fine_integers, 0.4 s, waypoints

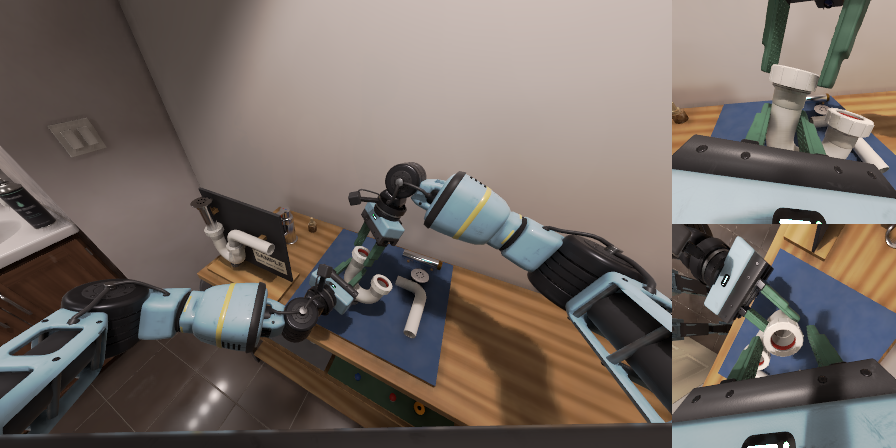R 500 -77 1028, -10 36 -93, 97 24 -1, 62. L 495 -59 972, 76 -63 -14, -65 -74 -20, 35. Base. Camera 106 -1 1447, 77 -1 -64, -1 -100 0
50048,-7738,102803,-17387,-22110,-3221,6227,49528,-5862,97156,19478,-9397,18208,3467,0,0,0

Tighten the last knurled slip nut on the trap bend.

50061,-7739,102817,-6408,-28439,-4981,6227,49527,-5850,97211,19474,-9386,18208,2471,-3,-10,-1
